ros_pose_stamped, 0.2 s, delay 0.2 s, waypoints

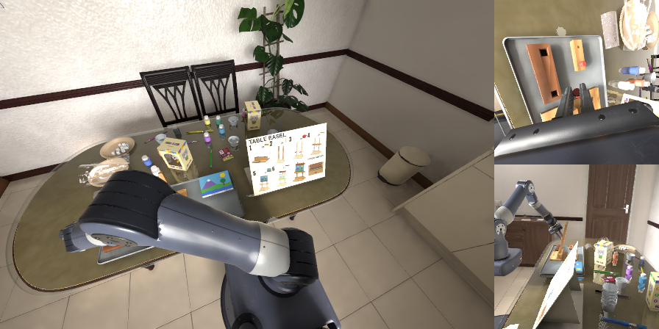R 381 546 125, 52 17 -84, 83 14 54, 14. Base. Camera 13 133 769, 60 -19 -78, -29 -96 0
pose: {position: {x: 0.3805, y: 0.5455, z: 0.1250}, orientation: {x: 0.609, y: 0.741, z: 0.239, w: 0.151}}
gripper: {position: 0.0145}
base: {forward: 0.0000, left: 0.0000, turn_left: 0.000}

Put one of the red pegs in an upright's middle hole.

pose: {position: {x: 0.3530, y: 0.5085, z: 0.1312}, orientation: {x: 0.471, y: 0.836, z: 0.187, w: 0.211}}
gripper: {position: 0.0000}
base: {forward: 0.0002, left: -0.0003, turn_left: -0.001}
